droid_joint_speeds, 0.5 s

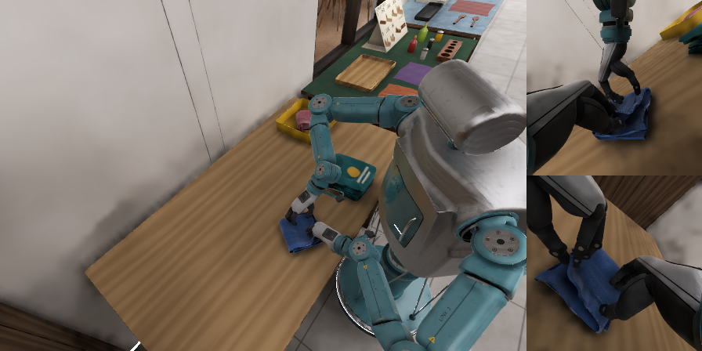R joints 84 38 -102 124 31 -68 79, 441 -75 835, -1 2 -100, 93 36 0, 43, tips 15 18 125, 21 76 125, 4 76 125. L joints 68 42 -98 130 -2 -49 77, 404 9 850, 22 -34 -92, -70 60 -39, 0, tips 15 -37 125, 20 -51 126, 4 -52 127. Torso joints 264. Base. Camera 548 473 1719, 3 -66 -75, -100 4 -7

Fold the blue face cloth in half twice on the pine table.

[-0.02, 0.00, -0.01, -0.02, -0.03, 0.01, 0.00, 0.54, 0.000, 0.000, 0.000, 0.000, 0.000, 0.000, 0.000, 0.000, 0.000, -0.02, -0.01, 0.00, 0.01, -0.02, -0.02, 0.00, 1.00, 0.000, 0.000, 0.000, 0.000, 0.000, 0.000, 0.000, 0.000, 0.000, 0.000, 0.000, 0.000, 0.000]
